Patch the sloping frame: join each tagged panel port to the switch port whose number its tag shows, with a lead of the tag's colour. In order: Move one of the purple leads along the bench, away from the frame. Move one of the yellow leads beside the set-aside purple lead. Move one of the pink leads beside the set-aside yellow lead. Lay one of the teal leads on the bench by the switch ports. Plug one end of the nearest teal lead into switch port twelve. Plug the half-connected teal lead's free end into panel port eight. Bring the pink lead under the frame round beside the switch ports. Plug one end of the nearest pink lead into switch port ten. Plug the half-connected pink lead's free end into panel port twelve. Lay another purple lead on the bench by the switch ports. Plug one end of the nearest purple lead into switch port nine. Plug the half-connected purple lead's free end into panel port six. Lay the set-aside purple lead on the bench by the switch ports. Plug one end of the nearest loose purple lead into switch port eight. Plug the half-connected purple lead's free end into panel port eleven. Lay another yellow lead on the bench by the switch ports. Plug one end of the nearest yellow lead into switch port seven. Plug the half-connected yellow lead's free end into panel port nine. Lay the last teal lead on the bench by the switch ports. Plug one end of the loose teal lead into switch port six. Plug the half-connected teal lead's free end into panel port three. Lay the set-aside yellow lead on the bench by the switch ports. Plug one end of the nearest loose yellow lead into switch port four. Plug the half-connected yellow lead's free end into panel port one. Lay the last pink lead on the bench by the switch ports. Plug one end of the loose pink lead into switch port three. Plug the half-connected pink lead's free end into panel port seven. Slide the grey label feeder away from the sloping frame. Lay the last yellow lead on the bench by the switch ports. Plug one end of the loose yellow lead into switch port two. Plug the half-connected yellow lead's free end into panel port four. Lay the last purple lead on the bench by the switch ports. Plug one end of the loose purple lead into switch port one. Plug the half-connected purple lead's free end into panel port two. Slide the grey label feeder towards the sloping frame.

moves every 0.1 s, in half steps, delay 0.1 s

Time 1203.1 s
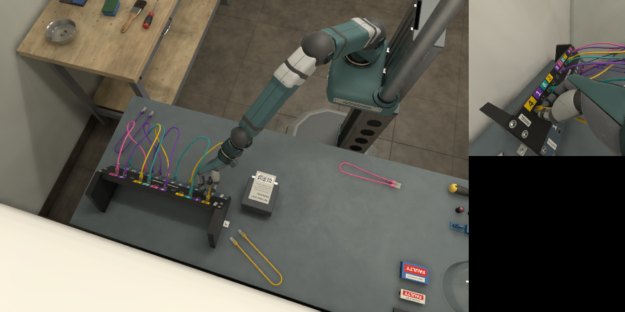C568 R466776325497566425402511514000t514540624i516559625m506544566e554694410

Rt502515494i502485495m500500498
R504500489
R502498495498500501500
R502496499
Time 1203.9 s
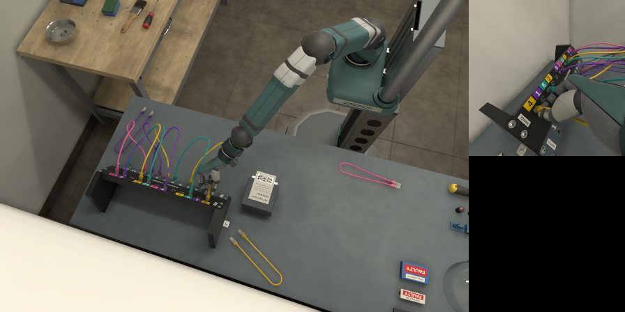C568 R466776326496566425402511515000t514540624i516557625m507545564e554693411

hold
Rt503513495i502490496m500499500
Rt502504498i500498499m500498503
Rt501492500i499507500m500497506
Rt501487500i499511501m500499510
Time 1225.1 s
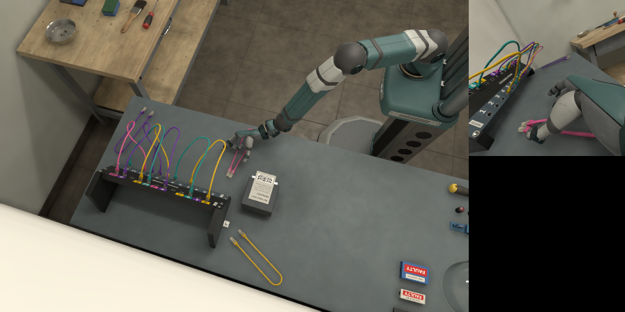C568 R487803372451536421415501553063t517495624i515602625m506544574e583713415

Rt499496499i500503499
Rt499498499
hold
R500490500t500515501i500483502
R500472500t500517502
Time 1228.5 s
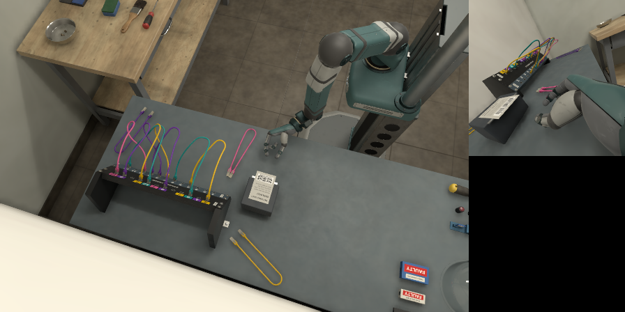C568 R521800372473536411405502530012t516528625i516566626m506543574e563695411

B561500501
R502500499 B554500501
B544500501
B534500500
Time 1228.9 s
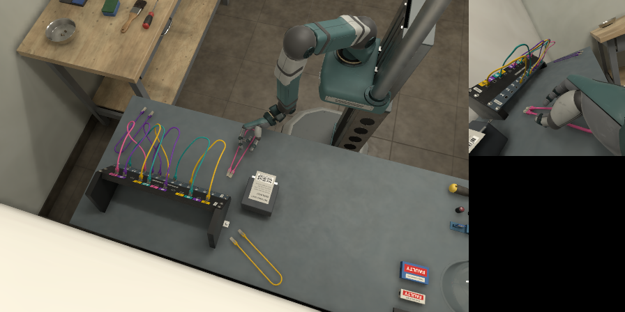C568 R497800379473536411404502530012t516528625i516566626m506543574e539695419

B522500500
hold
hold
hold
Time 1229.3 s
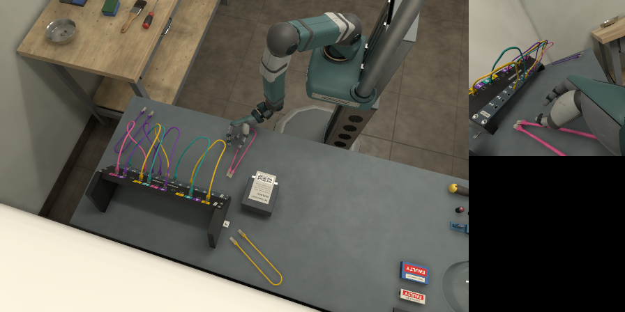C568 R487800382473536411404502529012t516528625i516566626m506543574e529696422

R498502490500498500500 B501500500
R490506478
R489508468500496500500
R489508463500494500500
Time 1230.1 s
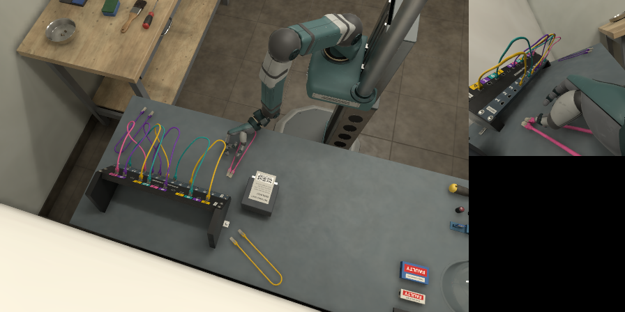C568 R484802373477536409403502525012t516528625i516566626m506543574e530698418

hold
hold
R501510502
R504520503
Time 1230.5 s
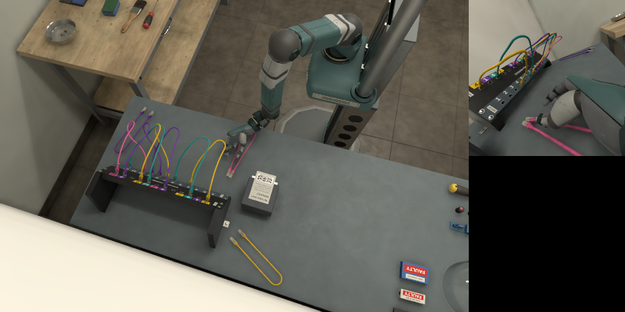C568 R484802372477536409403501525012t516528625i516566626m506543574e530698418

R504526503
R503526501
R503524501
R503520501t500495500i500504500
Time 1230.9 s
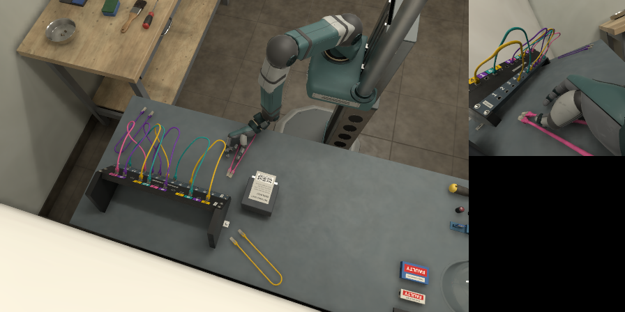C568 R485808373477536409403501525012t516528625i516566626m506543574e529703417

R503510501t500489500i500510500
R504502500
R507500501
R507500501
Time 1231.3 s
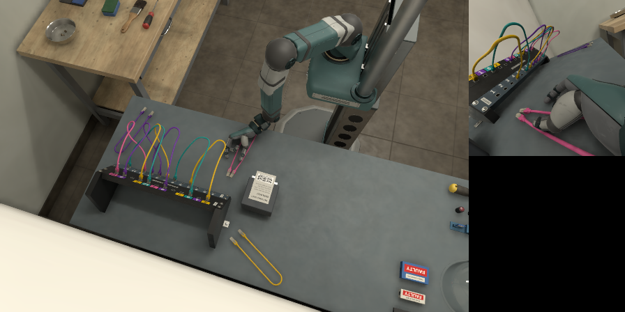C568 R486810373478536409403502525026t516519625i516575626m506544574e528705416

R507500501500498500500
R507500501
hold
hold
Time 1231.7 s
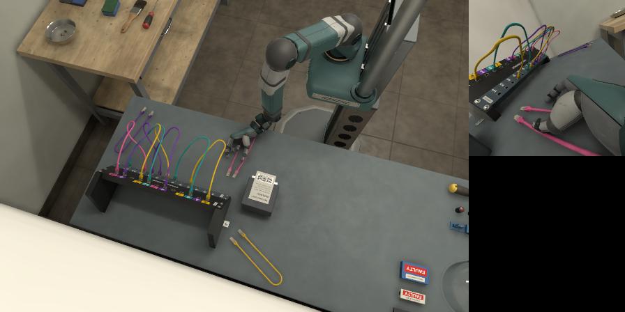C568 R487810373478536409403501524028t516517625i516576626m506544574e528705416

R500500500t500506500i500493500
hold
Rt499506500i499493500
R500500500500500500500t499505499i499494499
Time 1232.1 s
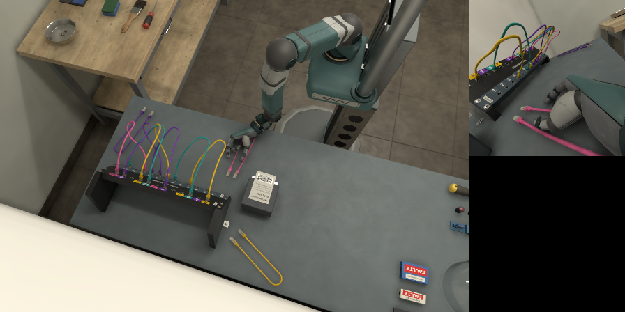C568 R487810373478536409403502524020t516522625i516571626m506543574e528705416

Rt500505500
Rt500502499i500495499
Rt500505499i501492499m500500498
Rt500501500i500498500m501500500
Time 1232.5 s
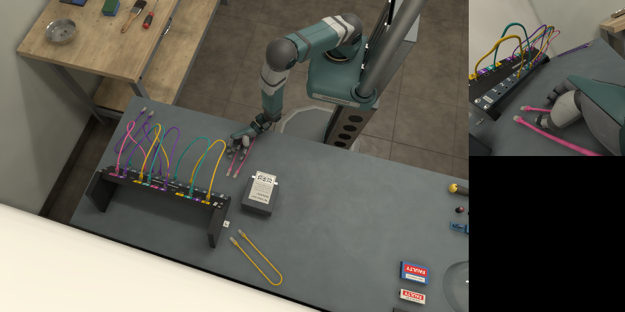C568 R487810373478536409403502524014t515526624i515567625m506543574e528705416

Rt501506499i501495499m500500499
Rt500500501i500503501m500500502
Rm500500501
hold
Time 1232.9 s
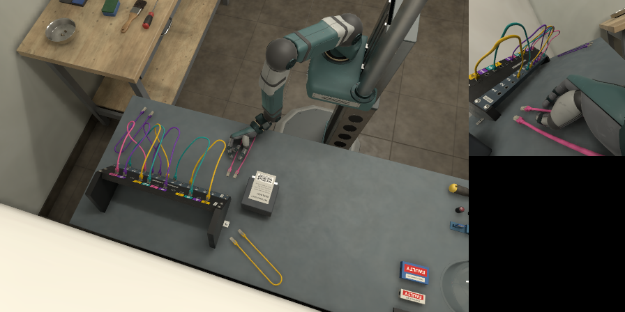C568 R487810373478536409403502524008t515530624i516563625m506543574e528705416

hold
hold
R499486498
R497476493
R492480477501498502500
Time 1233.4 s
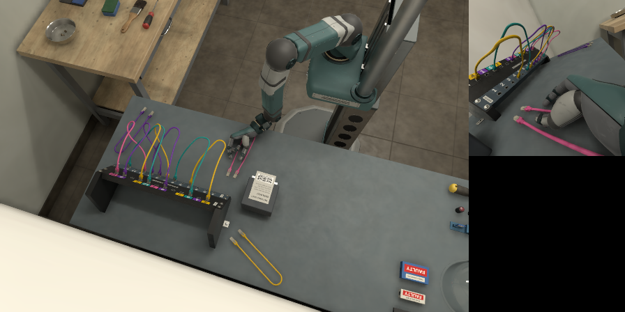C568 R487810373478536409403502524011t515528625i516565626m506543574e529705416

R484492461499496503500
R481502454499494503500
R481504456
R486508467500496500500
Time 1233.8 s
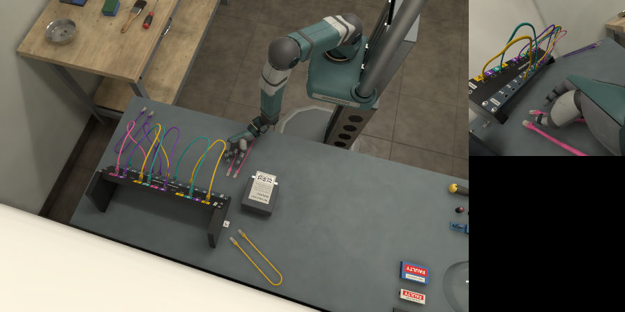C568 R484807366480535408402500521011t515528625i516565626m506543574e530703414

R492512479
R496514491
R499514498
R500510500
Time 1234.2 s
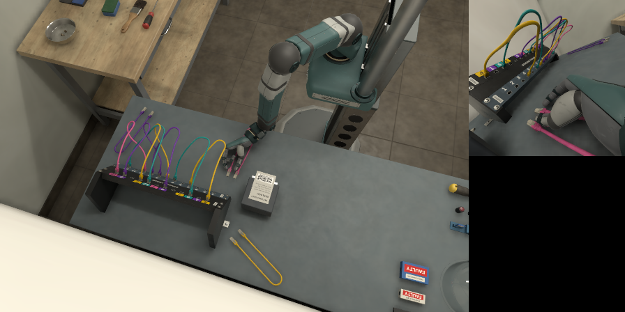C568 R483809361482535408402500520011t516529625i516565626m506543574e530706413

hold
hold
R500502500
hold
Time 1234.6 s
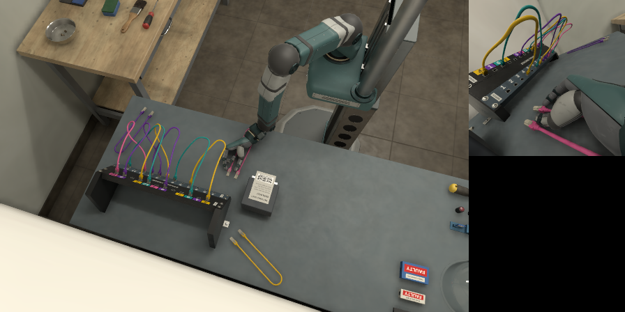C568 R483810361482535408402500519011t515529625i516565626m506543574e530707412

R500502500
Rm499501501
Rt499499500
hold
hold
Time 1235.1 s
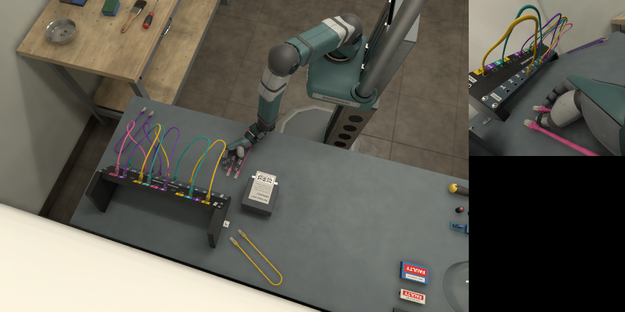C568 R482810361482535408402500519011t516528625i516565626m506544574e530707412

R500502500t499505500i500494500
Rm501500500
Rt499506500i500493500
Rt499506499i500493499
Rt499506500i501493500
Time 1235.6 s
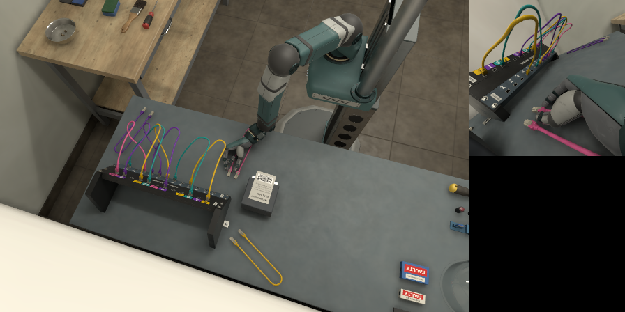C568 R482810361482535408402500520005t516532625i516560626m506544574e530708412

Rt500503499i501495499
Rt500510497i502489496m500500498
Rt501518494i503481493m500500497
Rt501520494i503480493
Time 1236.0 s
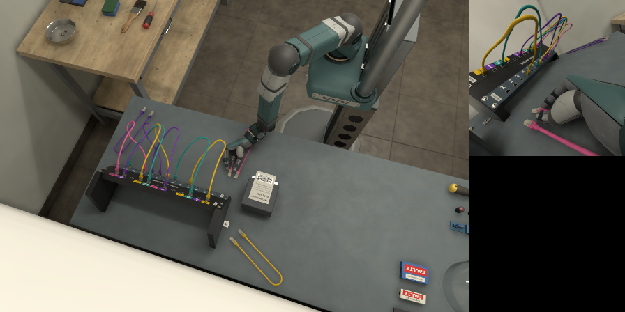C568 R482810361482535408402500520002t516533625i516558627m507544574e530708412

Rm500500497
Rm500500497
Rm500500497
hold
Rt501520493m500500497
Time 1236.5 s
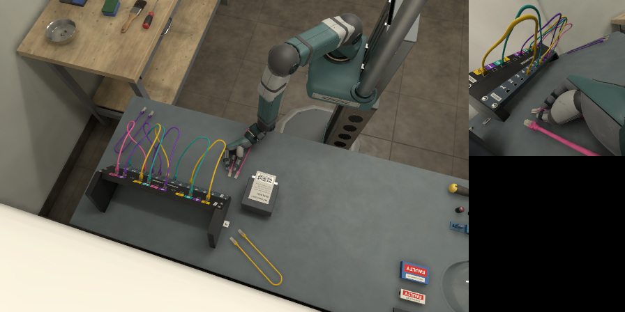C568 R482810361482535408402500520001t516534625i516556626m506544570e530708412

hold
hold
R500494500m500500497
R498486501
R486478504500502500500t501517494i503483493m500500497
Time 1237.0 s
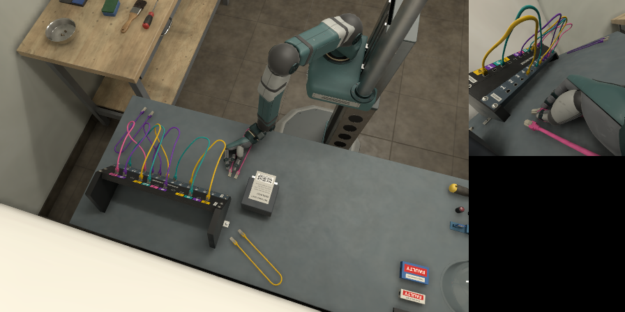C568 R482810361482535408402500520001t516534625i516556627m506544566e530707412

R471476509502504499500t500512497i502487496m500500497
R449482518502508499500t500511497i502489496
R431486523504510498500m500500499
R424490527504512498500
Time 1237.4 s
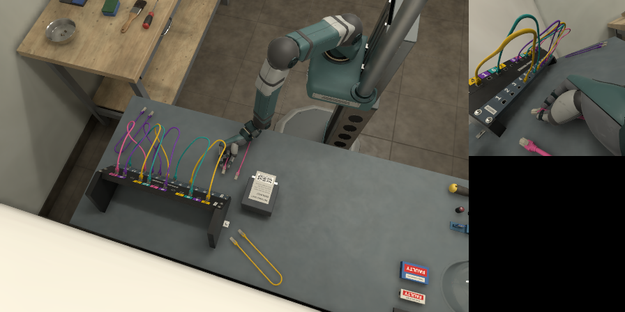C568 R477806362479536409403501523002t515534625i516557627m507545563e530703415

R421490529504512498500m500500501
R422490528504512498500
R427490528505510497500i502488496
R440492524504508498500i502489497
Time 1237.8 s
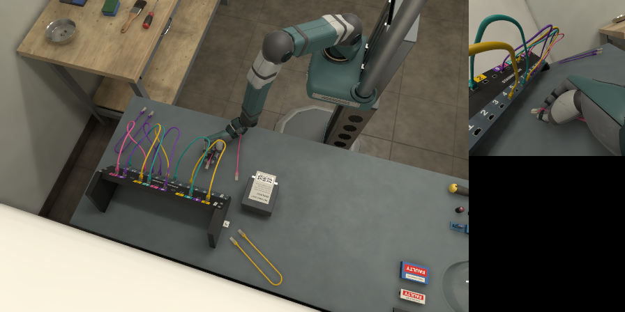C568 R459804368472539412405501531002t515534625i516557626m507545563e526703421

R459494517502506499500
R478498510t502511497
hold
R499500503
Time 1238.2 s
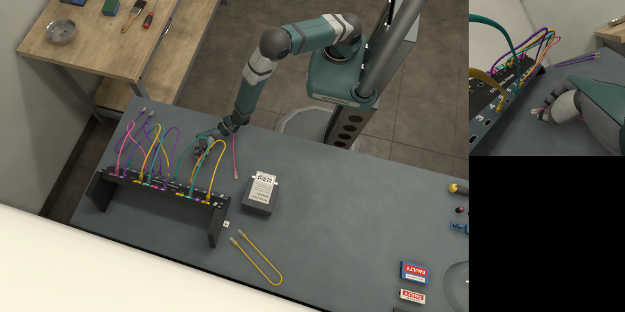C568 R451803371469540414406501535002t515534625i517557627m507545564e524703424

hold
hold
B498500500
B489500500
B473500499
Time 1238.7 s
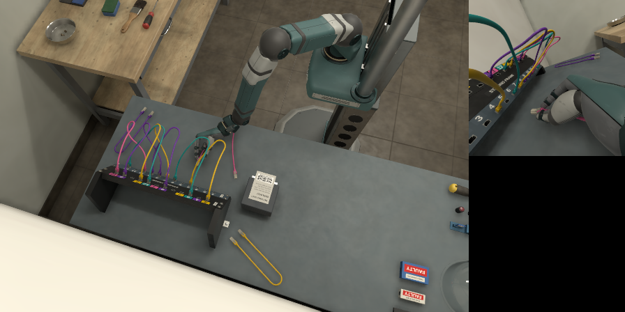C568 R451803371469540414406501535002t515534625i517557627m507545564e524703424

B458500499
B452500498
B456500499
B468500499
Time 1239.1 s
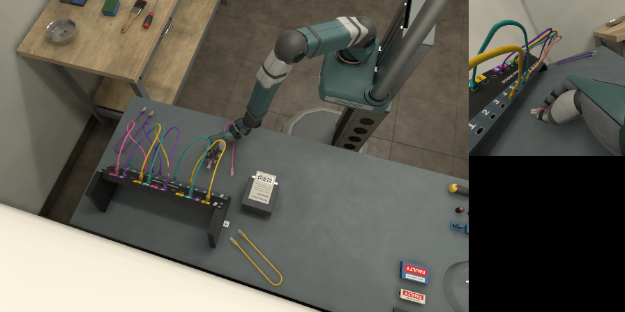C568 R466803366469540414406501535002t515534625i517557627m507545564e538703420

B485500499
hold
hold
hold
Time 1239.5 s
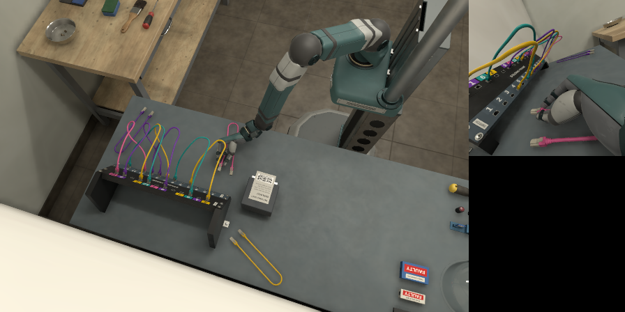C568 R473803365468540414406501535002t515534625i517557627m507545564e546703418

hold
hold
hold
hold
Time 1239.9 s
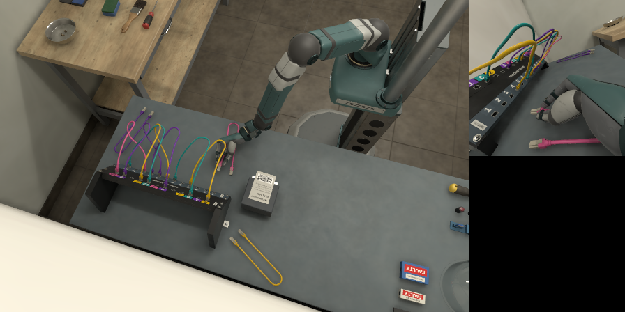C568 R473803365468540414406501535002t515534625i517557627m507545564e546703418

hold
R485500505500502500500
R469500510500504500500
R450500517500506500500
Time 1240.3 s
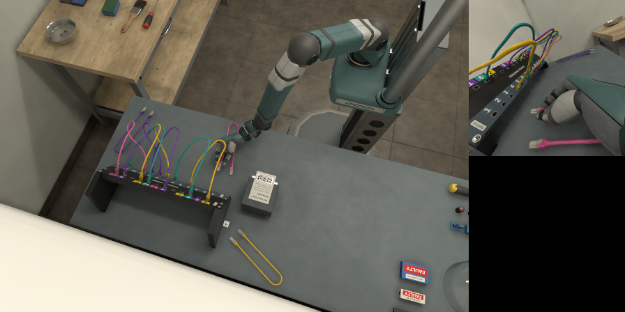C568 R472803365468540414407501535002t515534625i517557627m507545564e545703418

R436500519500508500500
R431500522500508500500t503511497
R433500523500508500500t503512497i501488496
R447498518500506500500t503514496i502486495
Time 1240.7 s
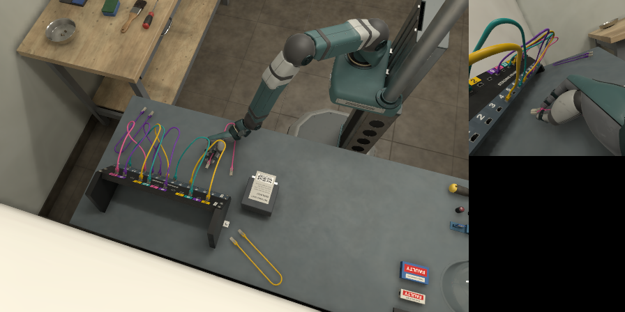C568 R461803367465540416408502539002t515534625i517557627m507545564e542707421

R463500515500504500500t501512497i501488496m500500499
R478500510t501511497i501489497
hold
R499498503500500500500i502489496
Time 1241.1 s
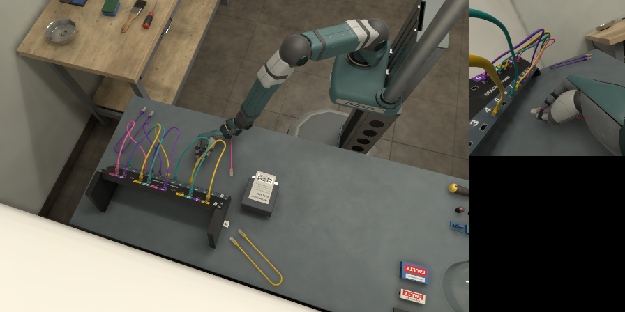C568 R451803371461540417410502543002t517534625i516557627m507545563e540710423

Ri502488496m500500501
B499500500
R500500500 B490500500
B475500500
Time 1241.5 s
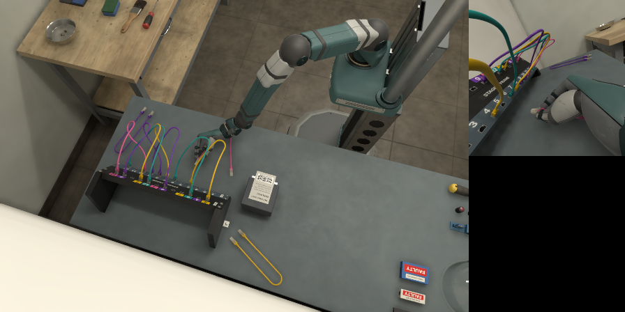C568 R451803371461540417410502543002t517534625i516557627m507545563e540710423

B460500500
B453500500
B456500500
B467500500
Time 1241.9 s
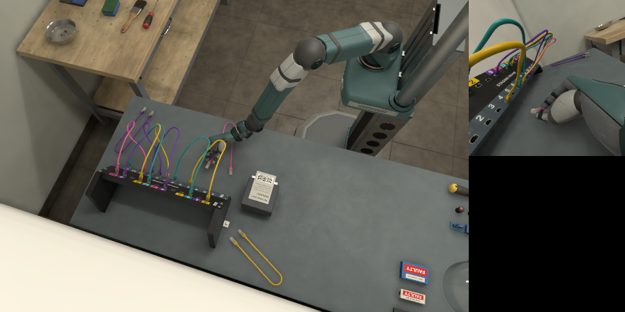C568 R465803366461540417410501543002t517534625i516557627m507545564e554710418

B483500500
hold
Rt500511496
hold
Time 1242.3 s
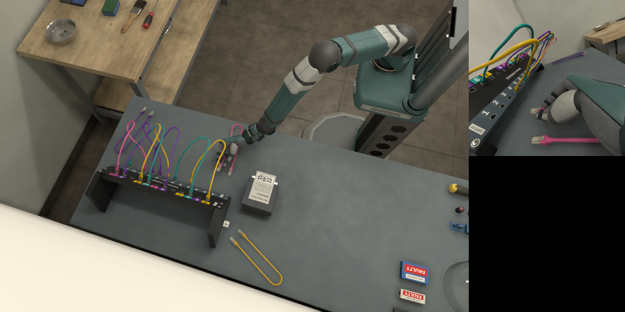C568 R473803364461540417410501543002t517534625i516557627m507545564e562710416

hold
hold
hold
R491494495504498498500
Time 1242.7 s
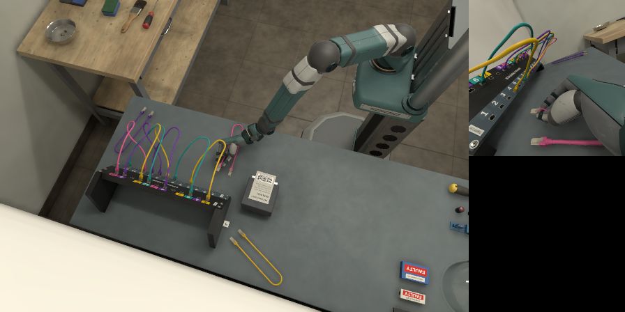C568 R473803364461540417410501543002t516534625i516557627m507545564e562710416

R483486488510496498500
R473476480517494494500
R464470475521492492500
R460464470524490491500t500512497i502487496
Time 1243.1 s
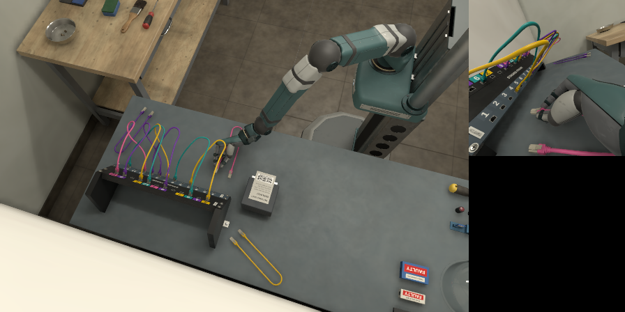C568 R470801361464547419409501541002t516534625i516557627m507545564e563708416

R456464468525490493500t500513496i502486495
R455466466525488493500t501515496i503484495m500500499
R460472466521490492500t501513496i503486495
R469480466513492494500t501515496i503485495
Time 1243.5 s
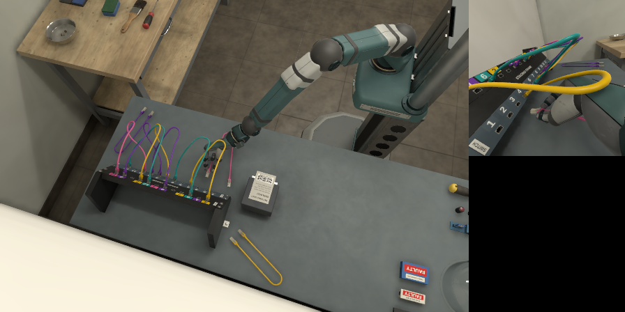C568 R462795356471560425406499535001t516534625i516557627m507545564e563708415

R480490467505494497500t501513496i502486495
R488496470503496501500t500511497i500489496
R491500476
R495498485500498500500
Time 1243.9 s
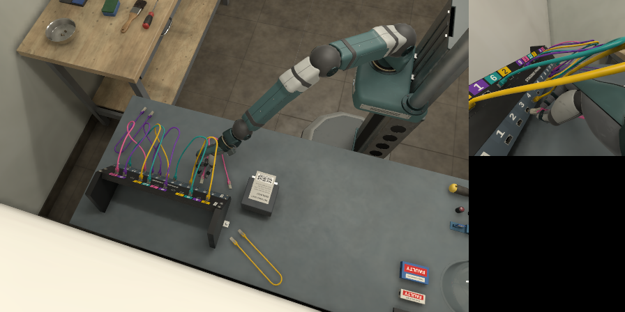C568 R457792348478567429404500530001t515534625i517557627m507545563e563712413

Rm500500501
hold
hold
R498500501
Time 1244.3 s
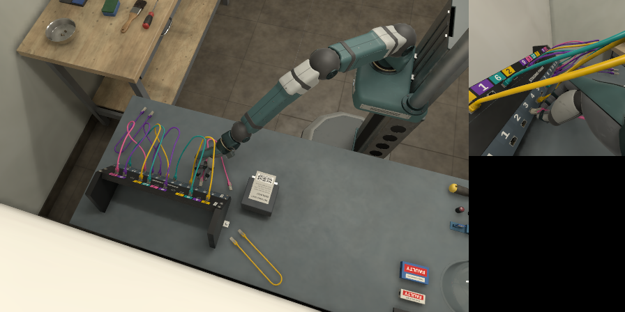C568 R456792346478567429404500529001t514534625i516557627m507545563e563714412

R498500501499500498500
R496500500497504493500
R493502499496506486500
R492506497
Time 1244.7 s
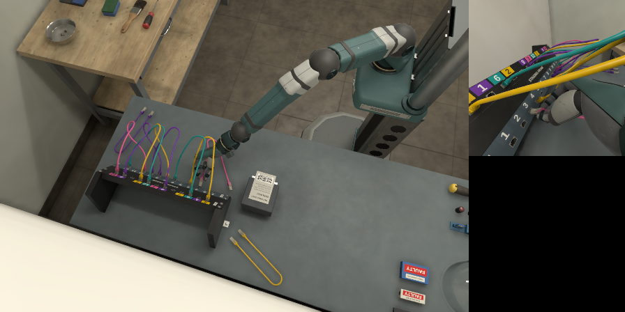C568 R456792346479567429405502530001t514534625i516557627m507545564e562715412

R495508498499502494500
R497506499
hold
hold
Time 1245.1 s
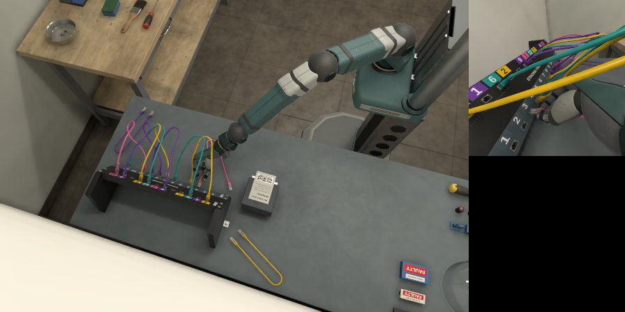C568 R455793345481567429406507532001t514534625i516557627m507545564e562717412

R500504500
R497506499
R496508497
R496506497
